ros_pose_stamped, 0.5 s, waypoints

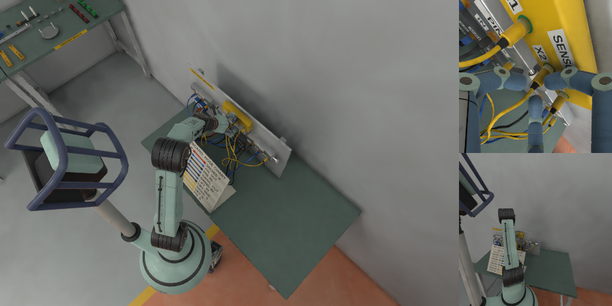R 593 32 1060, 61 -33 -72, 2 -90 43, 23, tips 0 -20 133, 17 10 133, -17 10 133. Base. Camera -56 -312 2278, 37 21 -90, 46 -89 -2
pose: {position: {x: 0.5933, y: 0.0320, z: 1.0597}, orientation: {x: 0.923, y: 0.081, z: 0.313, w: 0.208}}
gripper: {position: 0.0235}
thumb: {thumb_x: 0.0000, thumb_y: -0.0195, thumb_z: 0.1326}
index: {index_x: 0.0171, index_y: 0.0096, index_z: 0.1329}
middle: {middle_x: -0.0173, middle_y: 0.0101, middle_z: 0.1329}
base: {forward: 0.0000, left: 0.0000, turn_left: 0.000}

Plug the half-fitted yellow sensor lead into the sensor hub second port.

pose: {position: {x: 0.5768, y: 0.0433, z: 1.0899}, orientation: {x: 0.924, y: 0.081, z: 0.311, w: 0.206}}
gripper: {position: 0.0236}
thumb: {thumb_x: 0.0000, thumb_y: -0.0200, thumb_z: 0.1330}
index: {index_x: 0.0163, index_y: 0.0094, index_z: 0.1331}
middle: {middle_x: -0.0171, middle_y: 0.0094, middle_z: 0.1328}
base: {forward: 0.0000, left: 0.0003, turn_left: 0.000}
